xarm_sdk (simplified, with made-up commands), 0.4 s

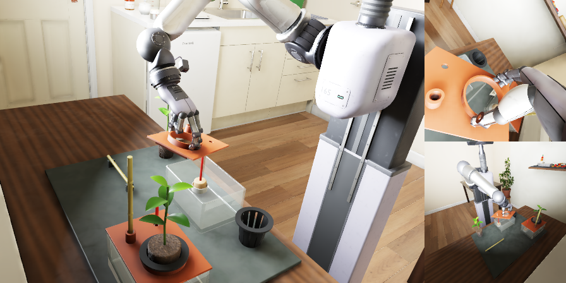R 503 -83 199, -1 0 -100, -15 99 0, 67, tips 14 -1 105, 19 81 106, 5 78 105, -9 37 47. Base. Camera 868 492 551, -54 -70 -46, -82 57 10
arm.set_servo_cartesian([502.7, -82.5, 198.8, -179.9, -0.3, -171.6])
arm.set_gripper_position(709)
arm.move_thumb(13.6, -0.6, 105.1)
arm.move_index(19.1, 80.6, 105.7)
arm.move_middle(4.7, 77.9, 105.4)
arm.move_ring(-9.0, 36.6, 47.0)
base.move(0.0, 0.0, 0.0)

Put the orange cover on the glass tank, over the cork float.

arm.set_servo_cartesian([470.6, -52.8, 197.6, -179.9, -0.2, -151.0])
arm.set_gripper_position(556)
arm.move_thumb(13.7, 27.4, 104.1)
arm.move_index(17.4, 65.4, 106.7)
arm.move_middle(5.2, 65.0, 104.3)
arm.move_ring(-9.0, 36.7, 47.0)
